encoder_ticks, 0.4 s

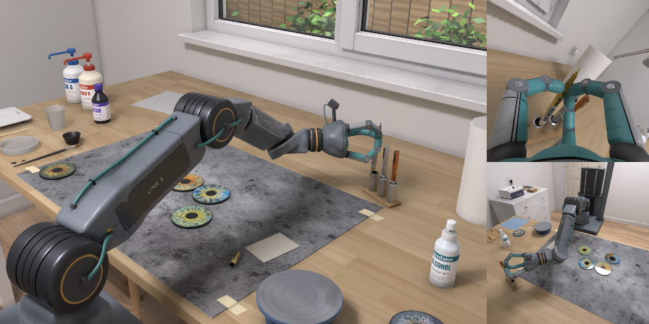R joints -10 65 59 -133 72 -163, 884 -64 153, 72 -70 2, -70 -72 5, 5, tips 0 -14 131, 5 6 130, -7 7 130. Torso joints 379. Camera -216 -711 665, 63 65 -42, 72 -70 -1
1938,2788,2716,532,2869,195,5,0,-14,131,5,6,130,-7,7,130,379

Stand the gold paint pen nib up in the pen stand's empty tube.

1936,2814,2707,470,2919,227,0,0,-6,125,-4,-6,117,-4,0,127,379
